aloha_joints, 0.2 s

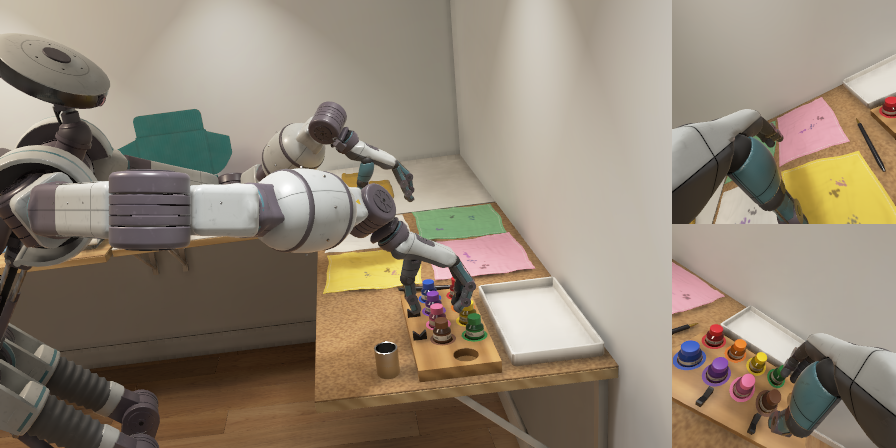R joints -36 119 53 100 63 -48 65, 817 -416 112, 1 1 -100, 98 -21 0, 62, tips 21 17 153, 30 99 154, 6 99 155. L joints 90 20 -43 96 29 -98 42, 855 47 187, 0 0 -100, -100 0 0, 119, tips 22 14 152, 30 -130 154, 6 -130 154. Torso joints 375. Base. Camera 414 -1594 759, 17 92 -34, 97 -23 -13
[1.572, 0.350, -0.744, 1.671, 0.511, -1.713, 0.740, 1.00, 0.022, 0.014, 0.152, 0.030, -0.130, 0.154, 0.006, -0.130, 0.154, -0.636, 2.075, 0.919, 1.737, 1.095, -0.846, 1.129, 0.52, 0.021, 0.017, 0.153, 0.030, 0.099, 0.154, 0.006, 0.099, 0.155, 0.375, 0.000, 0.000, 0.000]

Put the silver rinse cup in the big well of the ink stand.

[1.572, 0.349, -0.745, 1.672, 0.510, -1.714, 0.740, 1.00, 0.022, 0.014, 0.152, 0.030, -0.130, 0.154, 0.006, -0.130, 0.154, -0.590, 1.995, 0.898, 1.825, 1.073, -0.877, 1.125, 0.53, 0.021, 0.016, 0.153, 0.030, 0.099, 0.154, 0.005, 0.099, 0.155, 0.375, 0.000, 0.000, 0.000]
